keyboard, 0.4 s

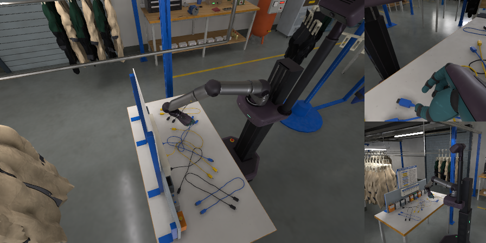R 88 1015 878, 44 79 43, 71 0 -71, 12, tips 15 28 124, 16 67 125, 7 43 75, -10 40 66, -21 39 59. Base. Camera 1087, 1 76 65, 100 -1 0

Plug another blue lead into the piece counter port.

> f1
